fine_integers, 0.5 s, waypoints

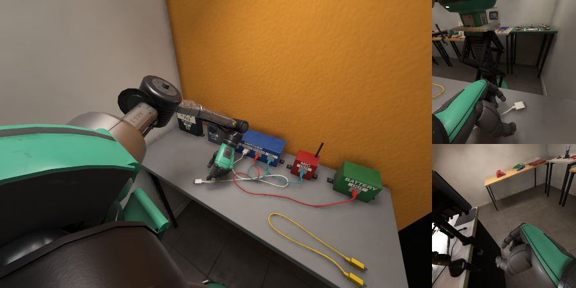R 611 -402 239, 77 -13 -63, -28 -95 -15, 10, tips 15 29 124, 15 65 125, 7 44 74, -10 40 66, -21 39 60. L 360 380 54, -36 40 -84, 75 66 -1, 35, tips 15 -8 124, 15 -74 125, 7 -43 74, -10 -40 66, -22 -39 59. Base. Head 43 38. Camera 86 59 551, 54 54 -64, 69 -73 -4
61106,-40185,23931,-27811,5062,-13521,985,1544,2928,12398,1547,6453,12541,666,4374,7404,-980,4031,6591,-2149,3900,5958,36020,37979,5445,-10710,-23763,-3051,3521,1517,-836,12425,1518,-7365,12547,656,-4350,7413,-975,-4045,6565,-2152,-3854,5911,0,0,0,7562,6554

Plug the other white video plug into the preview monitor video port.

61079,-40184,23956,-27812,5063,-13528,1029,1555,2943,12410,1534,6389,12538,661,4392,7357,-987,4043,6567,-2139,3905,5952,36014,37979,5176,-10732,-23859,-3115,949,1566,-2535,12341,1623,-6251,12348,655,-4351,7423,-985,-3989,6542,-2138,-3861,5886,10,2,0,7554,6554
